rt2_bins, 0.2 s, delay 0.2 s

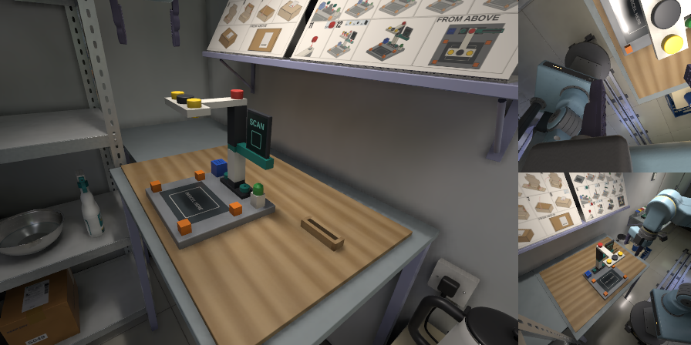R 457 -32 396, 14 10 -99, 56 -83 0, 72. Camera 43 -358 392, 87 19 -44, 24 -97 5

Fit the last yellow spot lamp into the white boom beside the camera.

1 128 128 128 128 128 128 1
